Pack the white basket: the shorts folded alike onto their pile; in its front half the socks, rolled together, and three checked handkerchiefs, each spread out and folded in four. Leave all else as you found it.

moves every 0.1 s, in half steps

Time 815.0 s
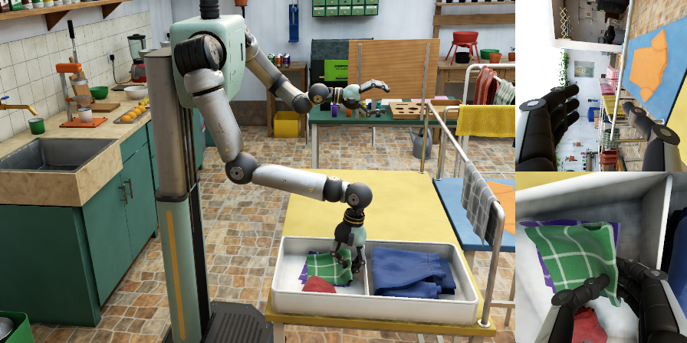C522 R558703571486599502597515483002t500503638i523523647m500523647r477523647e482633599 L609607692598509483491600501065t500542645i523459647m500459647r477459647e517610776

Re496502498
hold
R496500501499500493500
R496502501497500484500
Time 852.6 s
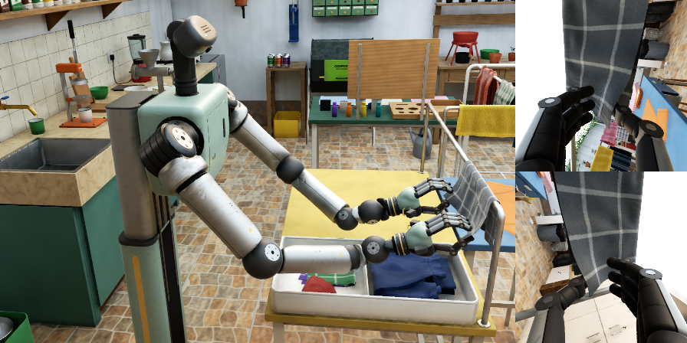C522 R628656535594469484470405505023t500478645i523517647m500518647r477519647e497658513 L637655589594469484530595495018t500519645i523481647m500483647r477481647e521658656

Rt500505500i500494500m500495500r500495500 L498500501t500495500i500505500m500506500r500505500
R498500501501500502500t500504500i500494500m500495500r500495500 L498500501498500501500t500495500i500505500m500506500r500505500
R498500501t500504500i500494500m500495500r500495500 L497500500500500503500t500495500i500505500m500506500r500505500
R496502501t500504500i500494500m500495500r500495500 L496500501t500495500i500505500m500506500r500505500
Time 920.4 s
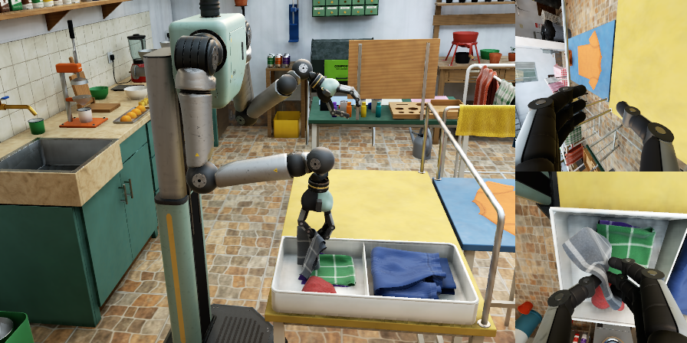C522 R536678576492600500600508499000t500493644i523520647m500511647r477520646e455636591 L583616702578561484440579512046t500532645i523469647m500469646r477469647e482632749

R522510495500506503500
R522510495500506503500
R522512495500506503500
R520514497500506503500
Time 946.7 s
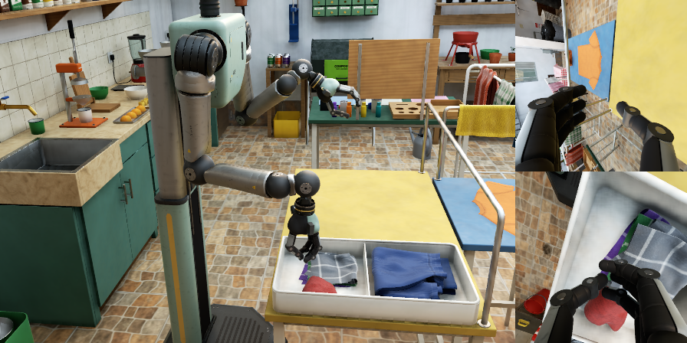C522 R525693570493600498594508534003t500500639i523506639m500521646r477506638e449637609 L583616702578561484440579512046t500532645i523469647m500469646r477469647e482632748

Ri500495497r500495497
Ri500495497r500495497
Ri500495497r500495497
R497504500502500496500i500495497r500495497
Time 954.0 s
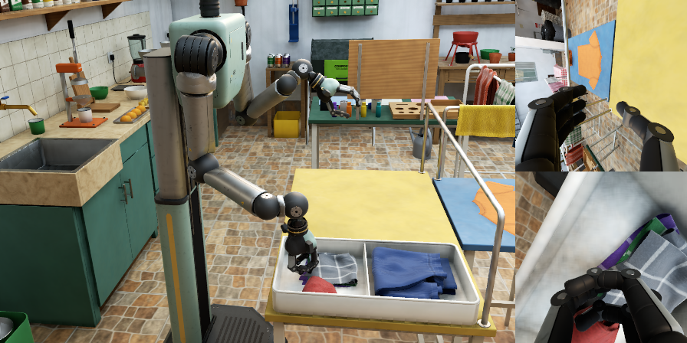C522 R527706569512599507584486553000t500506629i523478598m500521646r477479598e452637613 L583616702578561484440579512046t500532645i523469647m500469646r477469647e482632749

R497496497
R496498495
R495498494
R495498494
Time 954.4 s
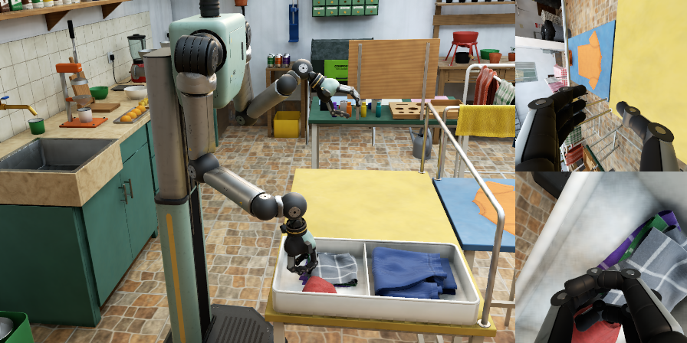C522 R527706568513599507584485552000t500506629i523478598m500521646r477479598e452637613 L582616702578561484440579512046t500532645i523469647m500469646r477469647e482632749

R497498493
R498500491
R497500490
R495498491
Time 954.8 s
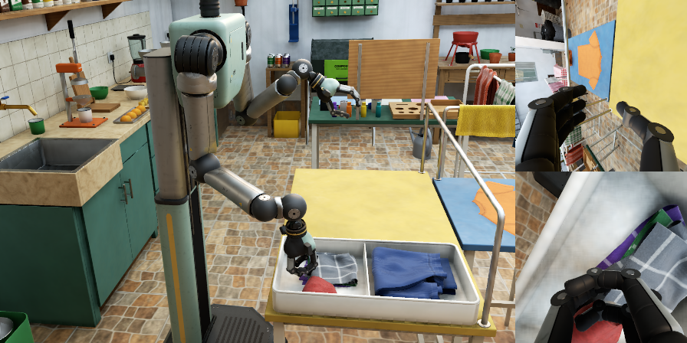C522 R526706566513599507584485552000t500506629i523478598m500521646r477479598e453637613 L583616702578561484440579512046t500532645i523469647m500469646r477469647e482632749

hold
R499498498
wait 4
R497498500
hold
hold
hold
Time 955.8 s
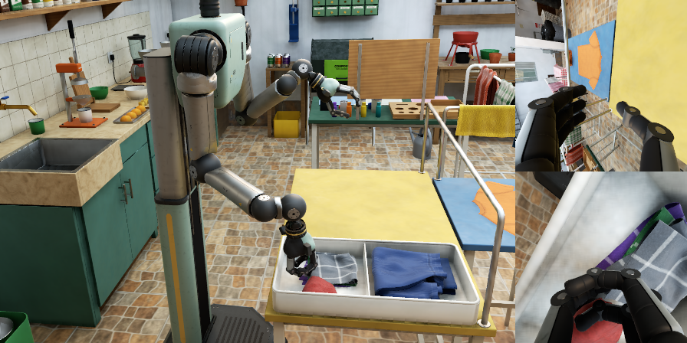C522 R526706565513599507584485552000t500506629i523478598m500521646r477479598e453637613 L582616702578561484440579512046t500532645i523469647m500469646r477469647e482632749

R500496503
R499492506
R501492507500500503500
R501496507
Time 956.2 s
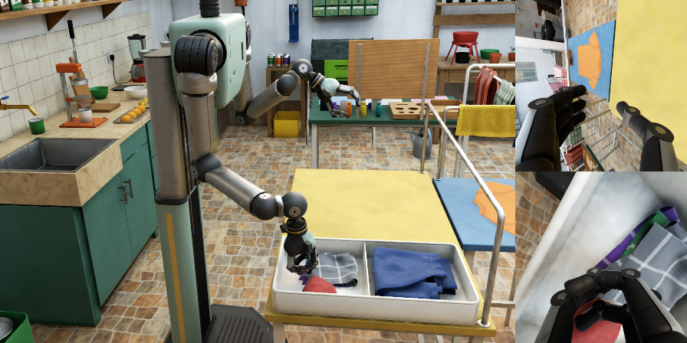C522 R527705566511599507584486552000t500506629i523478598m500521646r477479598e454637613 L582616702578561484440579512046t500532645i523469647m500469646r477469647e482632749

R502498509
R500500510
R500500510
R502500509
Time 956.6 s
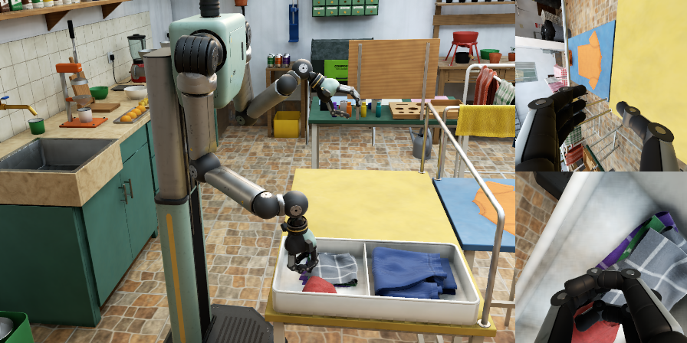C522 R527705568511599507584487552000t500506629i523478598m500521646r477479598e453637614 L582616702578561484440579512046t500532645i523469647m500469646r477469647e482632749

R502502506
R500504503
R497506500
R497508500
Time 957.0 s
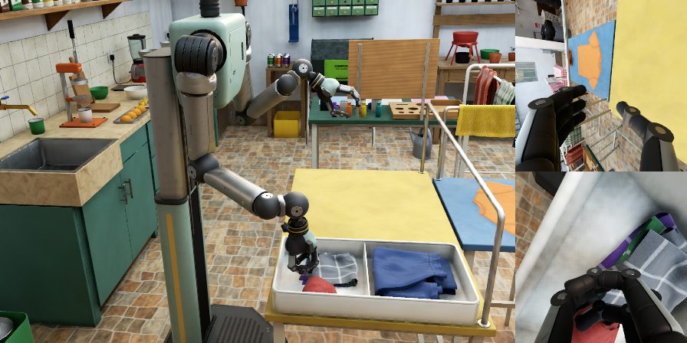C522 R528706569511599507584487552000t500506629i523478598m500521646r477479598e452637613 L583616702578561484440579512046t500532645i523469647m500469646r477469647e482632749

hold
hold
hold
R497500500
R496500495
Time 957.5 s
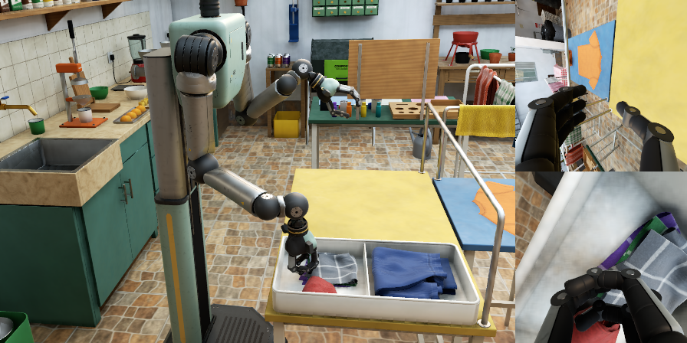C522 R527707569511599507584487552000t500506629i523478598m500521646r477479598e452637612 L582616702578561484440579512046t500532645i523469647m500469646r477469647e482632749

R495500494
R495500494
R497500493
R497500493
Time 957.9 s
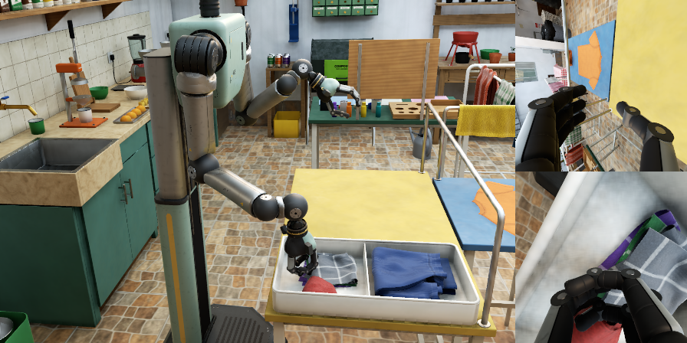C522 R527707567511599507584486552000t500506629i523478598m500522646r477479598e452637612 L582616702578561484440579512046t500532645i523469647m500469646r477469647e482632749

R497500493
R496500495
R496500495
R498500494
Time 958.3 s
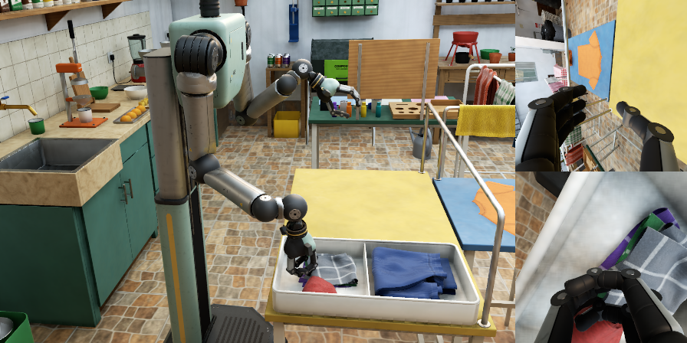C522 R526707566511599507584486552000t500506629i523478598m500522646r477479598e453637612 L582616702578561484440579512046t500532645i523469647m500469646r477469647e482632749

R496500495
hold
hold
hold
R500500500e498500491
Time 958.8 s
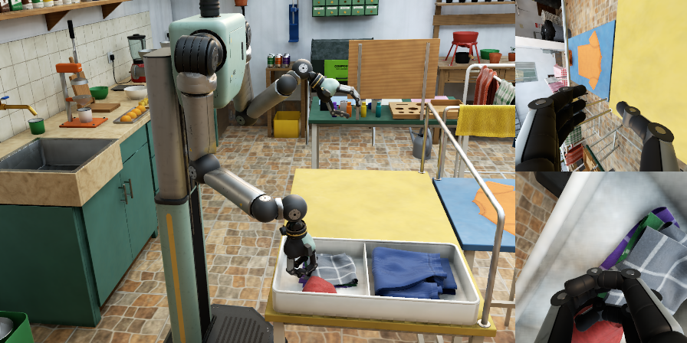C522 R526707566511599507584486552000t500506629i523478598m500522646r477479598e453637612 L582616702578561484440579512046t500532645i523469647m500469646r477469647e482632749

R500500500499500498500e497500477
Re495502465
Re496500460
R499500498e497498454
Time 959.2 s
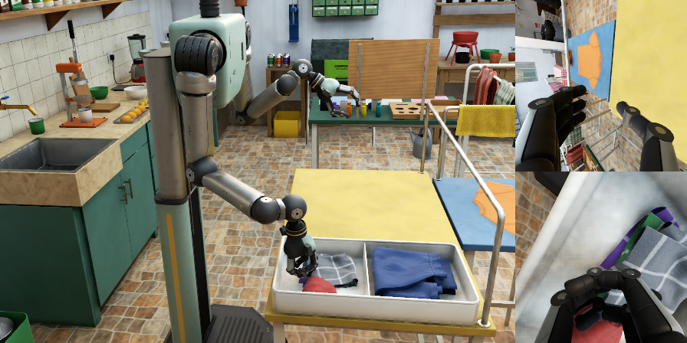C522 R526707566512599507584486552000t500506629i523478598m500521646r477479598e451637605 L582616702578561484440579512046t500532645i523469647m500469646r477469647e482632749

Re494496451
Re490496446
Re488492440
Re486490437
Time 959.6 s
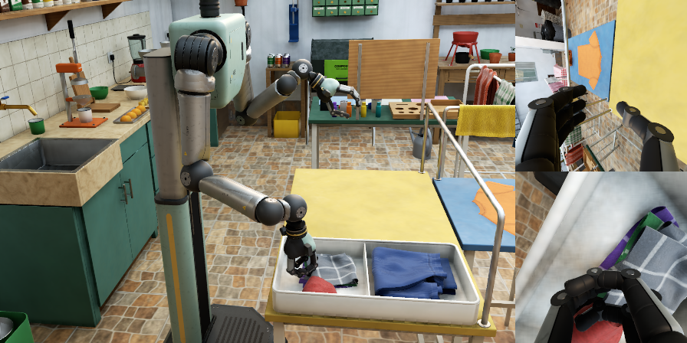C522 R526707566512599507584486552000t500506629i523478598m500521646r477479598e448636593 L582616702578561484440579512046t500532645i523469647m500469646r477469647e482632749

Re484486436
Re485482430
R499500498e485478427
Re489474429
